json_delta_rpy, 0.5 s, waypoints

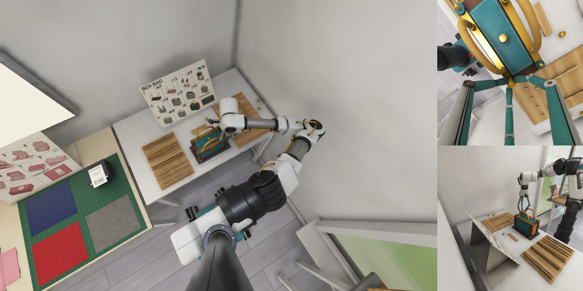R 380 -285 145, 0 1 -100, 46 -89 -1, 17, tips 0 -13 199, 18 8 200, -12 5 199. Base. Camera 30 -37 1117, 31 -18 -93, -50 -87 0

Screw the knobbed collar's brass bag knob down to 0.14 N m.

{"arm": {"position": {"x": 1.7, "y": -1.2, "z": -0.5}, "rotation": {"roll": 0.1, "pitch": -0.1, "yaw": 56.4}, "grip": 0.12, "thumb": {"thumb_x": 0.0, "thumb_y": -1.0, "thumb_z": 0.0}, "index": {"index_x": 0.7, "index_y": 0.4, "index_z": 0.1}, "middle": {"middle_x": -1.0, "middle_y": 3.0, "middle_z": 0.0}}, "base": {"forward": -0.1, "left": 0.0, "turn_left": 0.0}}
